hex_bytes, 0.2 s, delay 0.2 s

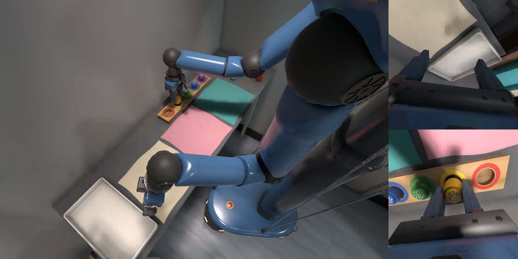R -92 678 658, 0 100 0, -58 0 -82, 37. L -140 590 155, -33 95 0, -2 0 -100, 94. Base. Camera 748, -1 83 56, 100 1 0

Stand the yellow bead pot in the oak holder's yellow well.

800800800800800800AB5800800800800800800000800800800
